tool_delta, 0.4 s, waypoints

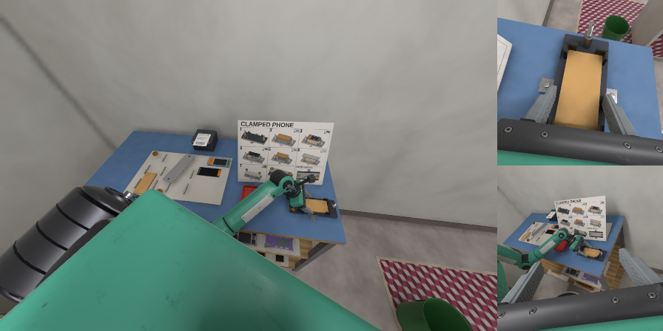R 512 187 4, -46 45 77, 89 18 42, 110. L 264 671 340, 68 73 -9, -13 0 -99, 68. Base. Head 30 50. Camera 1560, 0 77 64, 100 0 0

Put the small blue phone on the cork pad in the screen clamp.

R500500500500500500500 L516499453 B500500500
